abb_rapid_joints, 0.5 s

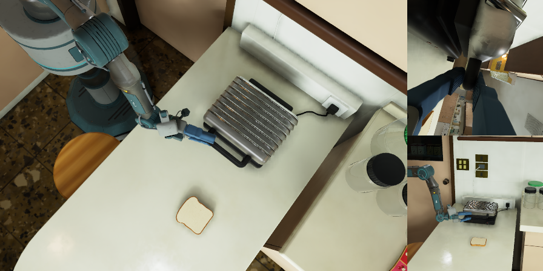R joints 8 78 93 -25 -84 94, 769 8 117, 95 30 4, -4 -1 100, 22. Torso joints 258. Camera 919 -254 1163, -16 23 -96, 78 63 2
MoveAbsJ [7.5,77.8,92.8,-25.3,-83.8,93.8], vmax, fine, tool0;
g_MoveTo 22.2;
Set_torso [258.2];

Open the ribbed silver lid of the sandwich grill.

MoveAbsJ [5.2,63.5,103.5,-24.1,-75.6,77.4], vmax, fine, tool0;
g_MoveTo 17.0;
